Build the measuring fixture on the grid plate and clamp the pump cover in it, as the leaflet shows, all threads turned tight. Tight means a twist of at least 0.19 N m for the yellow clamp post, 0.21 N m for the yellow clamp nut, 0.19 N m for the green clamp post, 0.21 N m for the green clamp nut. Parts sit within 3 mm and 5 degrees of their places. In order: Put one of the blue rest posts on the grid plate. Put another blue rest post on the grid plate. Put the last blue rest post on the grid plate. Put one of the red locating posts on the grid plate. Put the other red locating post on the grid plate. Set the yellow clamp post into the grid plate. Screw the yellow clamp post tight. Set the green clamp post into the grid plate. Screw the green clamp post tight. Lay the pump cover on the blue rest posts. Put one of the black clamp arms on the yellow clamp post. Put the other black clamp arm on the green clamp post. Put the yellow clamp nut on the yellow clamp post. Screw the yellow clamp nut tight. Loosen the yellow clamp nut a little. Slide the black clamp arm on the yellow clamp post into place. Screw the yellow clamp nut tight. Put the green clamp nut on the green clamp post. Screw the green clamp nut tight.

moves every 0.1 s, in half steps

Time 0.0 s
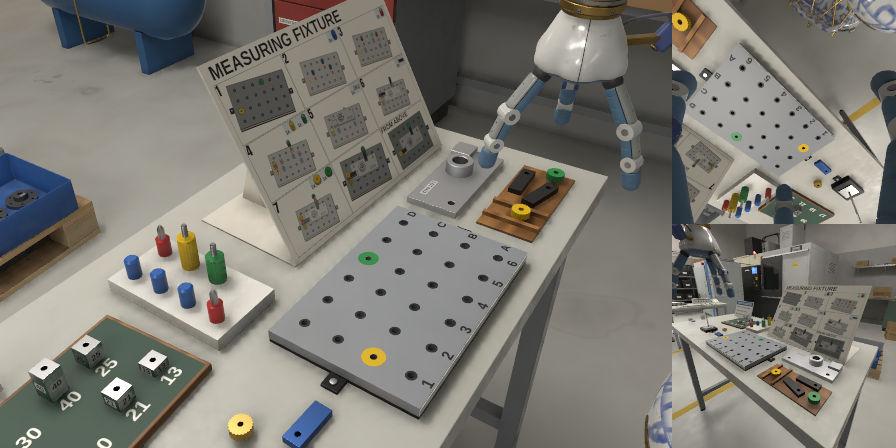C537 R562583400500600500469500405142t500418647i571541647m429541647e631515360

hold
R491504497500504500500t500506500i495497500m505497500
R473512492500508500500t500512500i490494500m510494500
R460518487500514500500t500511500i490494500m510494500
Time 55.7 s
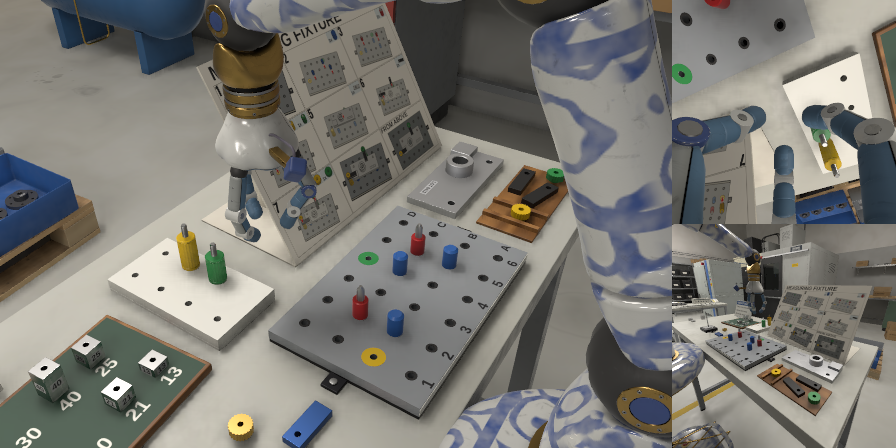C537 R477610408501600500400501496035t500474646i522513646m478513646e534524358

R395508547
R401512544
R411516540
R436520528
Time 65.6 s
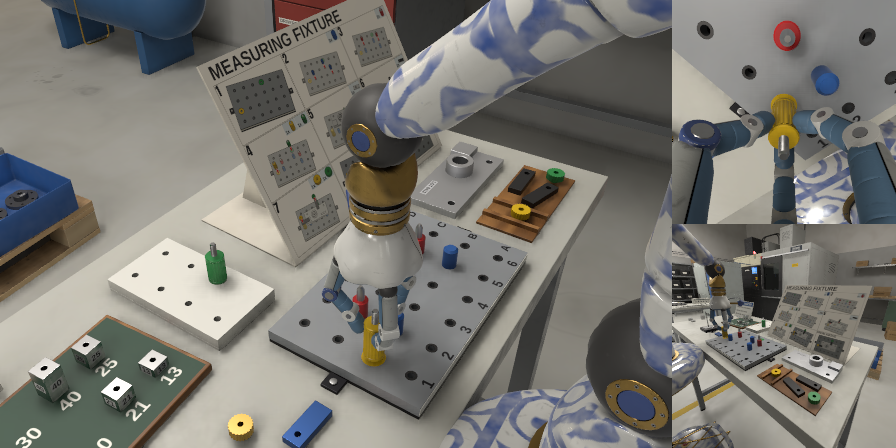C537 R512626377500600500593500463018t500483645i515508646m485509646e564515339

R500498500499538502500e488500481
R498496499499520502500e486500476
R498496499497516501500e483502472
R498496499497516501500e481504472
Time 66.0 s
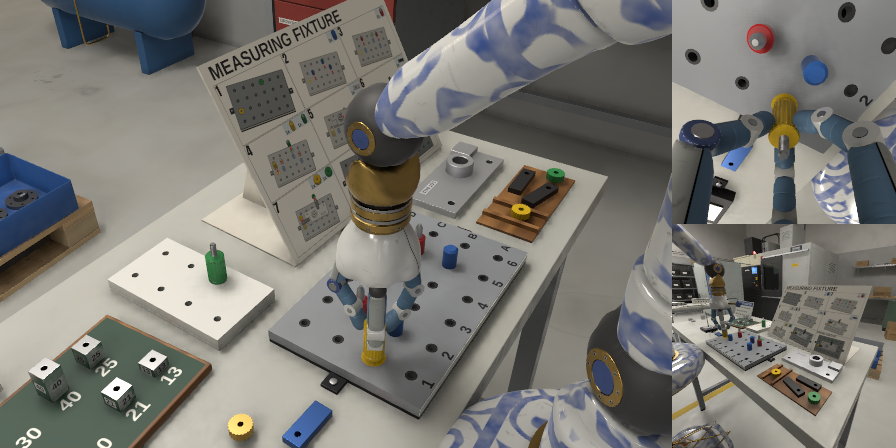C537 R512626377500600500583500444018t500483645i515508646m486509646e561515335

R498496499500516500500e481504472
R498496499500512500500
R498496499500506500500e490500486
hold
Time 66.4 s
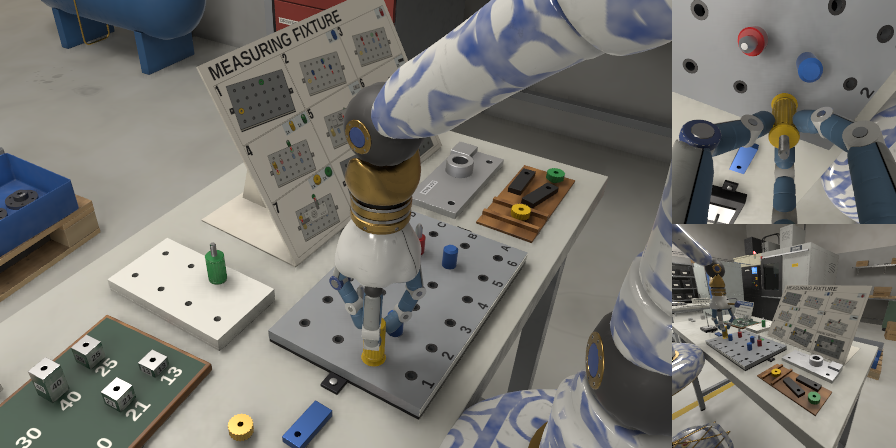C537 R512627377500600500577500436018t500483645i515508646m486509646e558515331

hold
hold
R500500500
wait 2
Ri475488484m523485484
hold
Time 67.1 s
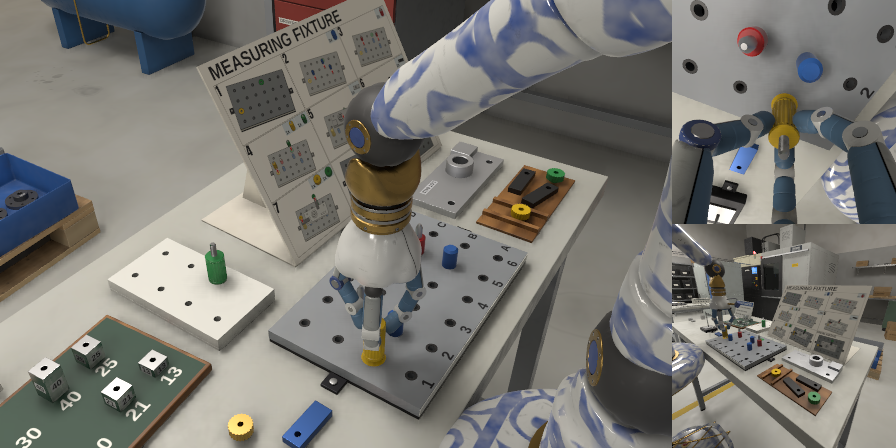C537 R512627377500600500577500437018t500483645i515508646m486509646e558515331

hold
hold
hold
R498498499500496500500t500514493i481490489m518488489
R498496499500488500500t500505498i493496497m507496497
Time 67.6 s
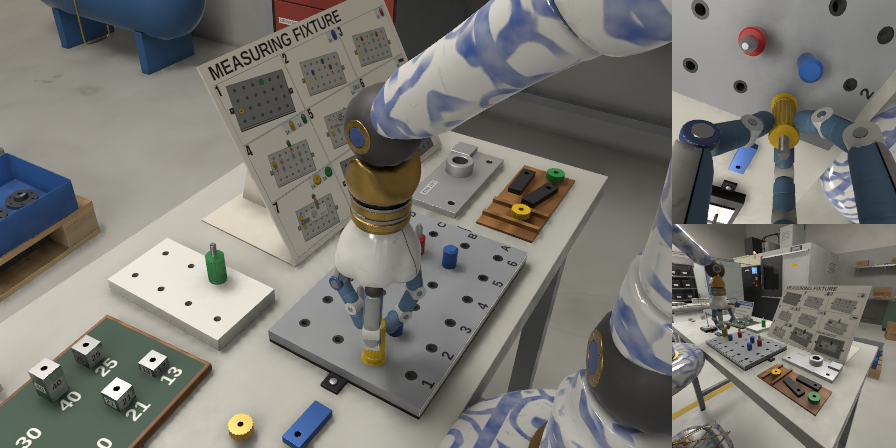C537 R512627377500600500579500438019t500483645i515509646m485509646e558515331

R498496499500472500500t500499500i501500500m500501500
R498496499499452502500t500499500i501500500m499501500
R498498499501424503500t500498499i501500499m499501499
R500500500502402501500t500498499i501500499m498501499
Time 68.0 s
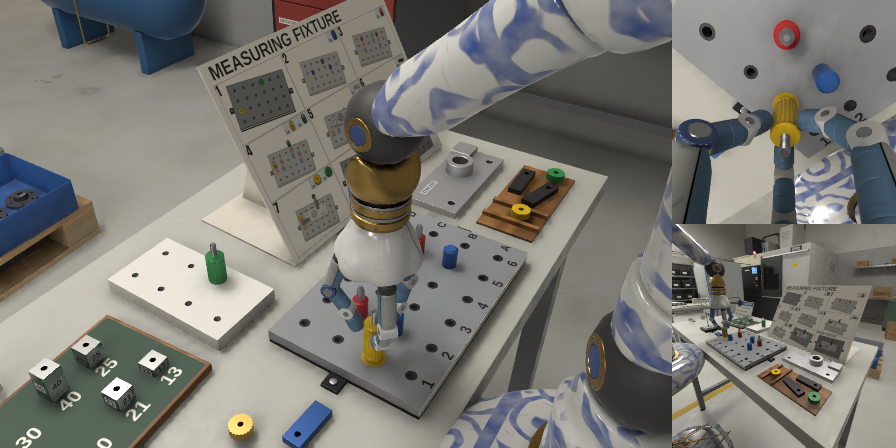C537 R512626376500600500597500477024t500481645i517511646m483510646e559515332

R500500500502392501500t500497500i502500499m497502500
R500500500500390500500t500498500
R500500500500390500500i502501500
R500500500501388503500t500498501i502501501m498501501
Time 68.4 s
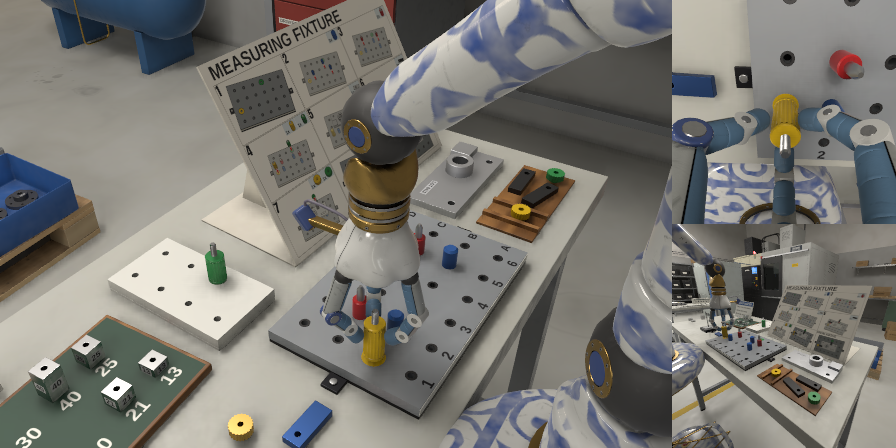C537 R512626377500600500584500555028t500478645i519511646m481511646e560515334

R502500501501390503500m498501500
R503500499502390501500t500498501
R500500500500388500500i501501500
R500500500500388500500
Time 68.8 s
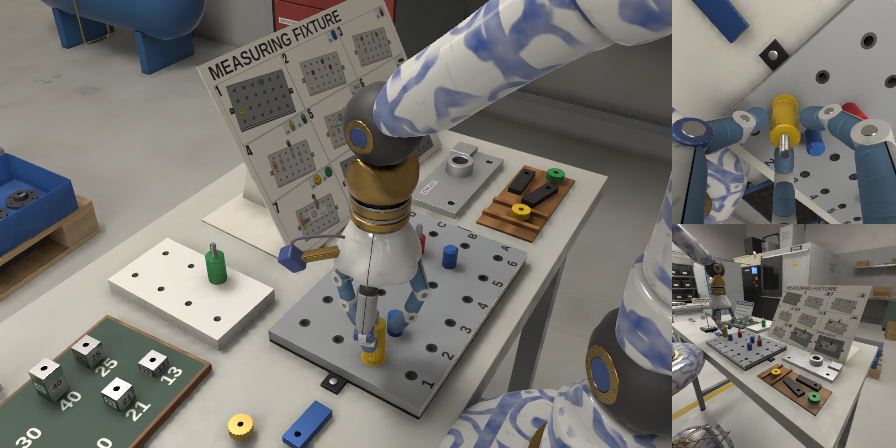C537 R512626376500600500517500599032t500476646i521512647m479512646e561515335

R500500500502390501500
R500500500501390503500
R500500500499388502500
R500500500500388500500t500499500
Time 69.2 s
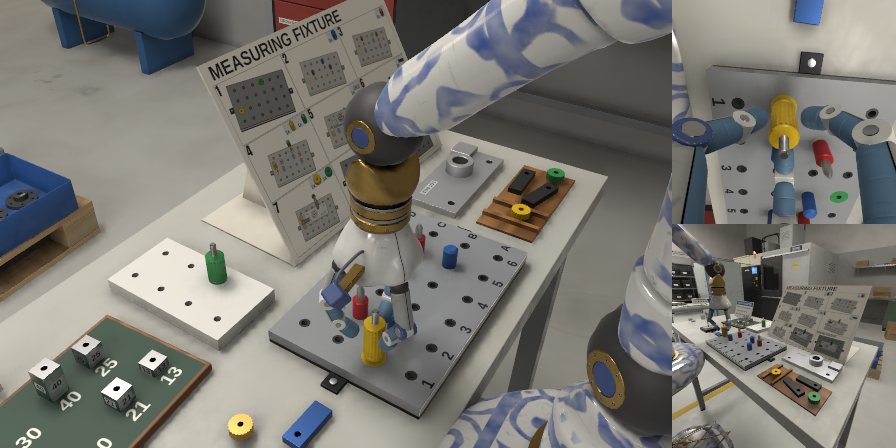C537 R512626376500600500440500580033t500476646i521512647m479512646e562515336

R500500500502388501500
R500500500502390501500
R502500501502390501500
R500500500500390500500
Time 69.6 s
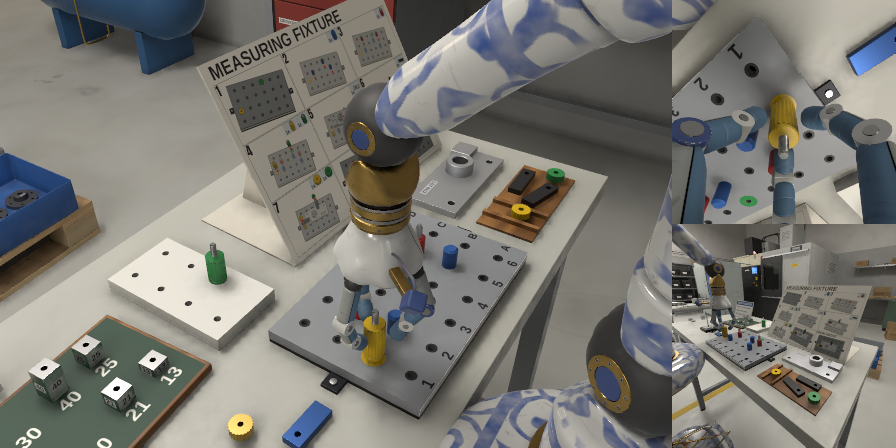C537 R512626376500600500401500511033t500475646i521512647m479512646e562515336

R500500500500390500500
R499500502500388500500
R500500500501390503500
R500500500501388503500
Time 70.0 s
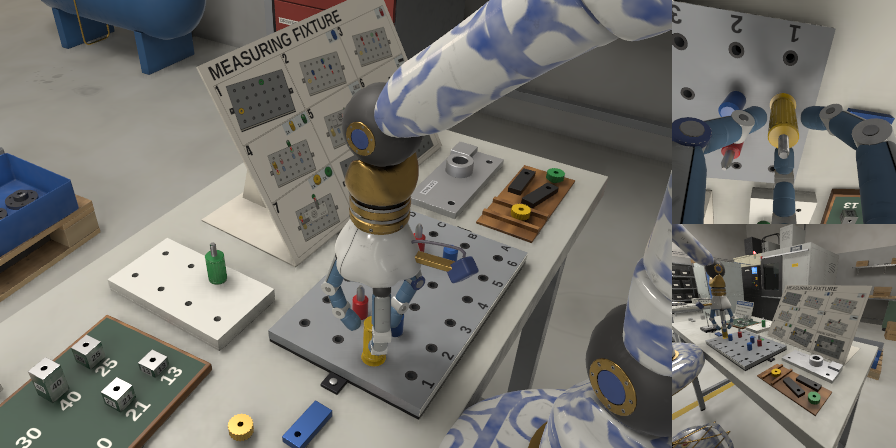C537 R512626376499600500423500436033t500475646i521512647m479512646e562515337

R502500501500388500500
R500500500500390500500
R500500500502390501500
R501498498501388503500
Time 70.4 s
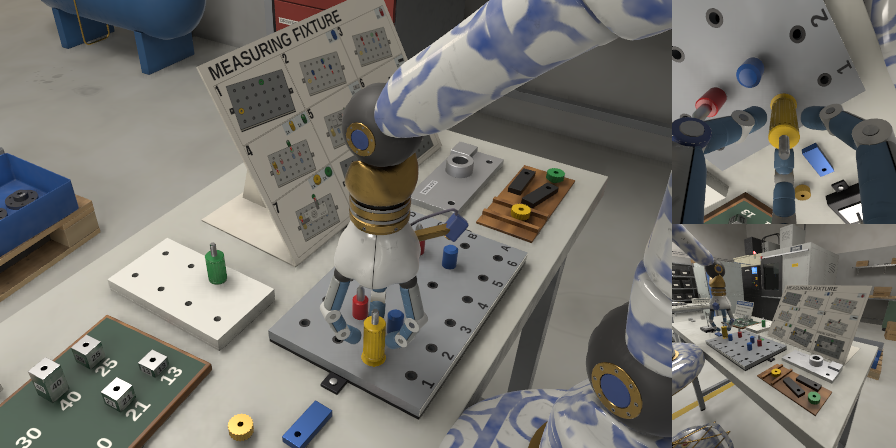C537 R512626376500600500494500400033t500475646i521512647m479512646e563515338

R500498500499388502500
R500500500500392500500
R500500500502412501500
R500500500502436501500
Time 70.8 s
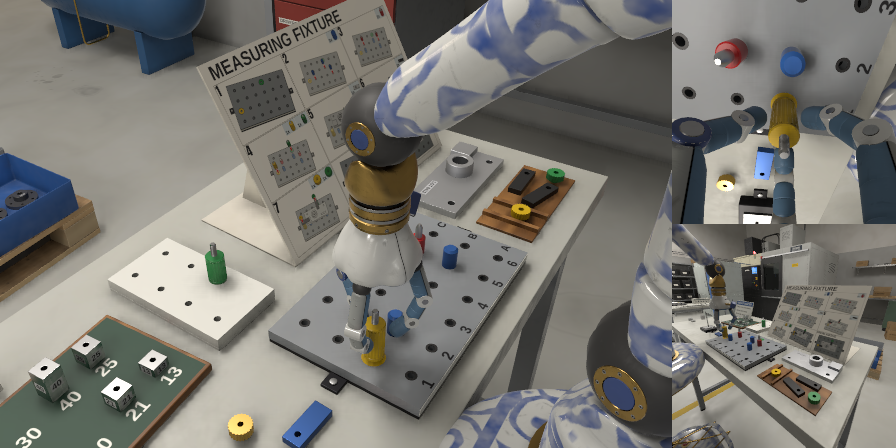C537 R512626376500600500560500420033t500475646i521512647m479512646e563515338

R502500501500466500500
R500500500500488500500
hold
hold
